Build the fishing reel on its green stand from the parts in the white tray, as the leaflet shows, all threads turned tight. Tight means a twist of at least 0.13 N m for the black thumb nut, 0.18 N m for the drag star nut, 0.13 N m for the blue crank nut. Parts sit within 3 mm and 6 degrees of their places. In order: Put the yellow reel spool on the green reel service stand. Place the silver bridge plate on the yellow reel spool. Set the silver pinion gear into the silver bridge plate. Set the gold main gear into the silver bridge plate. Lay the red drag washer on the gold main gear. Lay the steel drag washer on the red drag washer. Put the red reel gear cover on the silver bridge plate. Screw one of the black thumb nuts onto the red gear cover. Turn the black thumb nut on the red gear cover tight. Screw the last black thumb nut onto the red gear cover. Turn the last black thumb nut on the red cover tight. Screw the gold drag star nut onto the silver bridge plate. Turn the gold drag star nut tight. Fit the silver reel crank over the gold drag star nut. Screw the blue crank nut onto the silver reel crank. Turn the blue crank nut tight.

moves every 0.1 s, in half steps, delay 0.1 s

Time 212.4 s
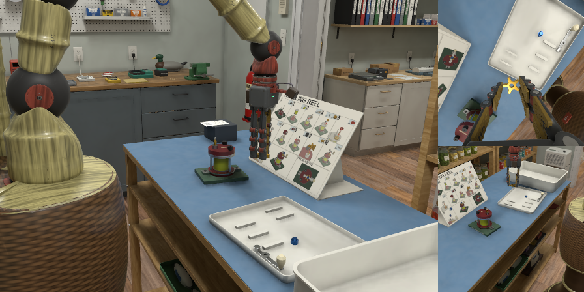C518 R530593531501600499456499410039e455457498

R442488613502448500500
R442490611502448502500
R442494611502446502500
R440498611502446502500
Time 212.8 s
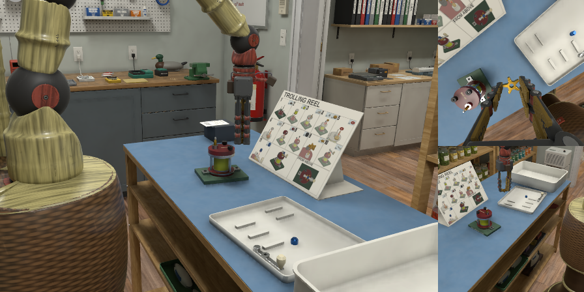C518 R518591556501600499494499400039e449457507

R440502611502448502500
R440506611502448502500
R444514607502448502500
R455518585502458500500
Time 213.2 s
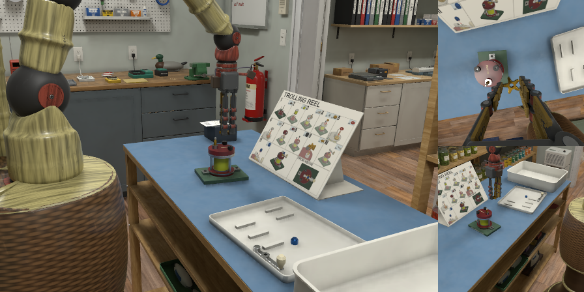C518 R505592580500600499533499406039e446460519

R469522557504470500500
R484518530504482502500
R492512508502490502500
R498504500
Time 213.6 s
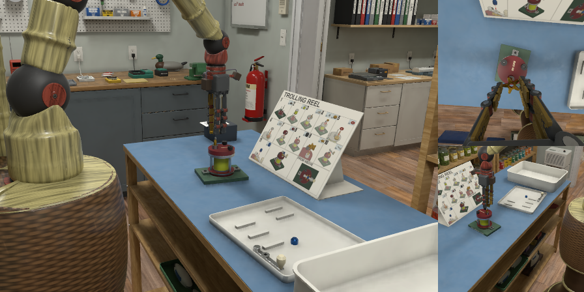C518 R498596594500600499555500416039e445464527

hold
hold
hold
hold
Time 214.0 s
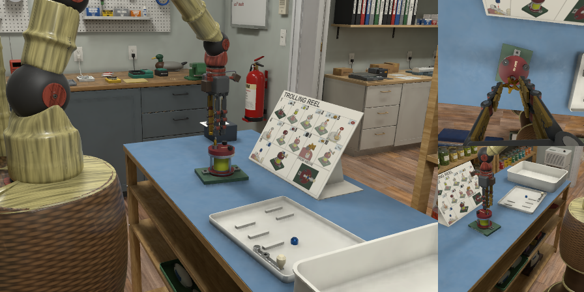C518 R498597594500600500556500417039e445465528

R500496496
R502496494
hold
hold
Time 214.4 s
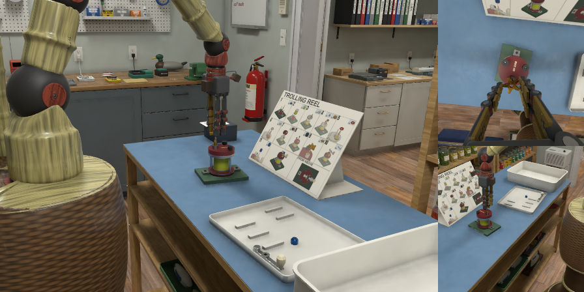C518 R498597594500600500556500417039e445465528

hold
R498506496
R498514496
R498516496
R498510496
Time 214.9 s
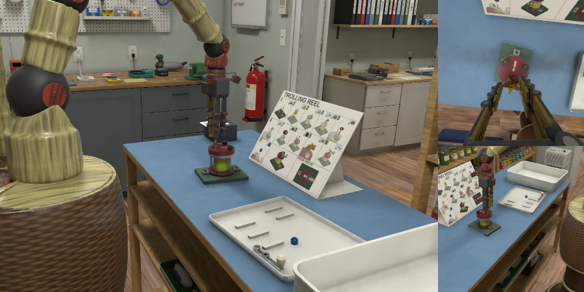C518 R498599594499600500556500417039e446466528

R498506496
R498506496
R500506496
R500504496
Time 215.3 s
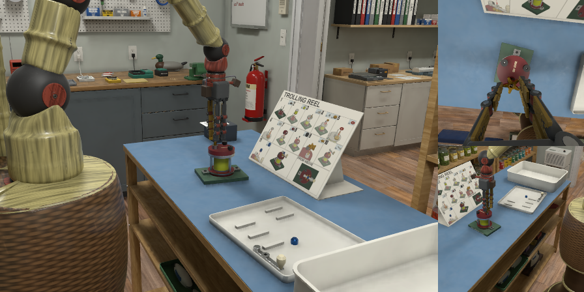C518 R498602594500600500556500417039e446467529

hold
hold
R498496498
hold
hold
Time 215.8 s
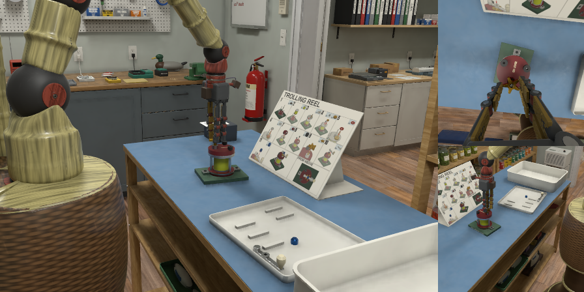C518 R498603594500600500556500417039e447467529

hold
R500500496
R500504496
R500506496
R498504498
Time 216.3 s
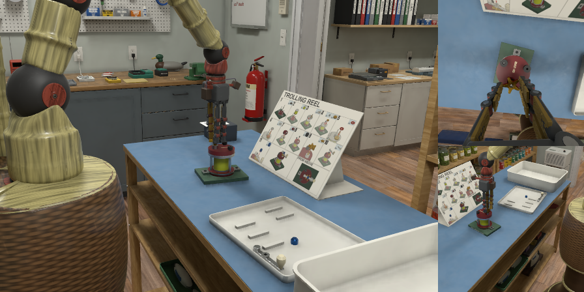C518 R498603594500600500556500417039e447467529

hold
R498498496
hold
hold
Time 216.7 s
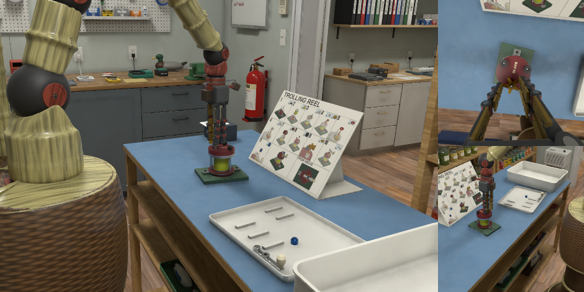C518 R498604594500600500556500417039e447468530

R498500496
R500502498
R500502498
R498500498
R498500498500500500500
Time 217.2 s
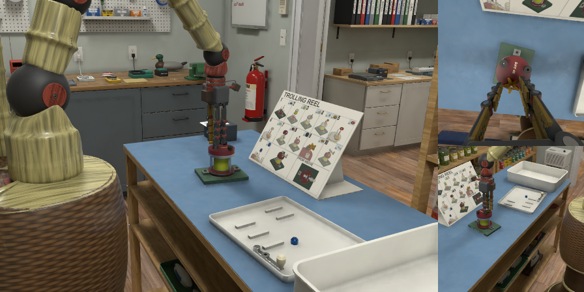C518 R498605594500600500556500417039e447468530

hold
hold
R500500498500546500500
R500500498500590500500
R500500496500608500500
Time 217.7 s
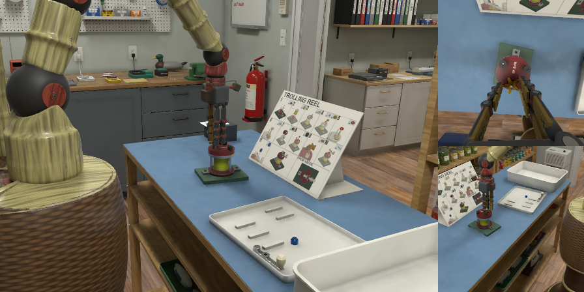C518 R498605594500600500545500411039e447468530

R500500496500610500500
R500500496500610500500
R500500496500610500500
R500500496500610500500
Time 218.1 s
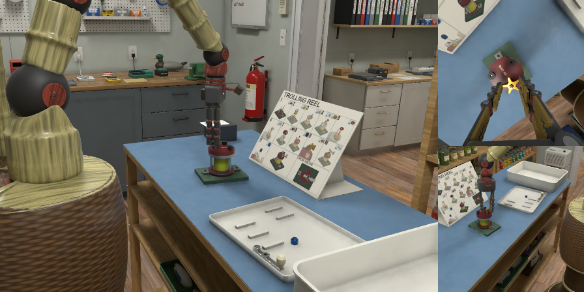C518 R498605594500600500467500406039e447468530

R500500494500610500500
R500500494500610500500
R498500494500610500500
R498500494500610500500
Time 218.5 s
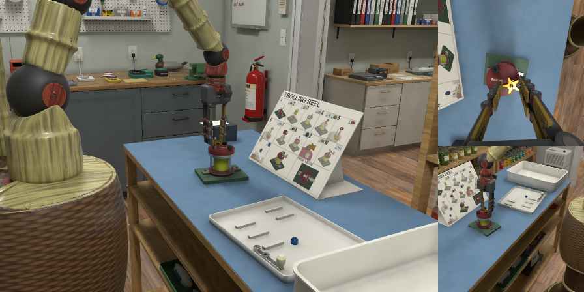C518 R499605594500600499409500460039e448469530

R498500494500610502500
R498500494500610500500
R496500494500610500500
R496498494502610500500
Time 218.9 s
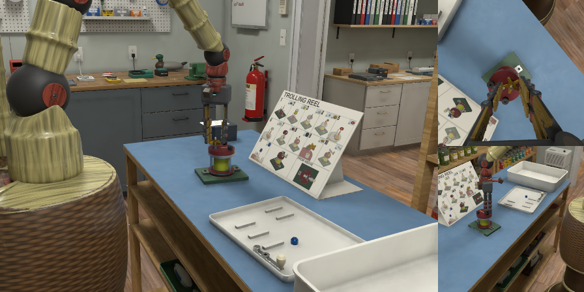C518 R499605594500600499408500539039e448469530

R496498494500610500500
R496498494500610502500
R496498496500610502500
R496498496500610500500
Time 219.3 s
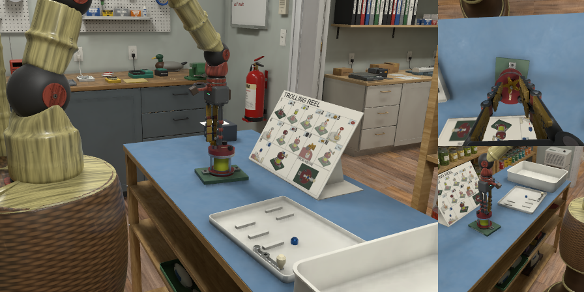C518 R499605594500600499466500594039e448468530

R496498496502610500500
R496498496502610500500
R496498498500610500500
R496498498502610502500
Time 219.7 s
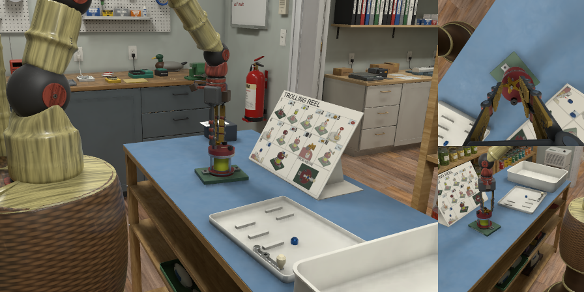C518 R498605593500600499545500589039e447468530

R496498498502610500500
R496498498500610500500
R496498498500610500500
R498498498500610500500
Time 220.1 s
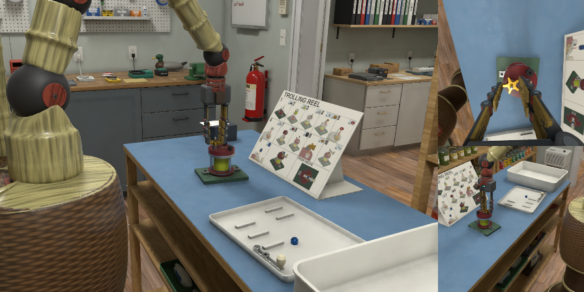C518 R498605593500600500596500528039e447468530

R498498498500604500511
R498498498500568500500
R498498498500528500500
hold
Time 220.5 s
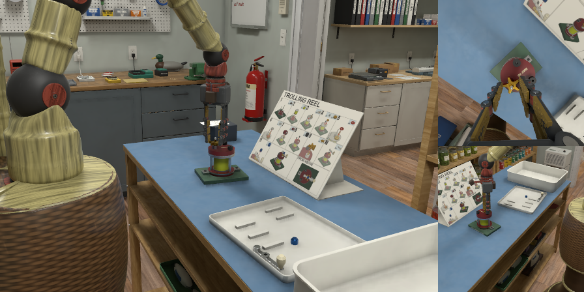C518 R498605594500600500592500460040e447468530

hold
R500494498502500500500
hold
R500496496
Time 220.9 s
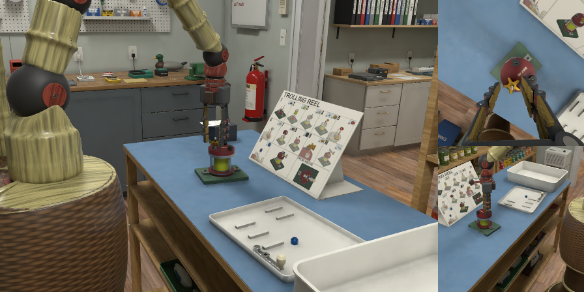C518 R498605594500600500590500457050e447468530

hold
hold
R500496498500454500500
R498496496500408500500
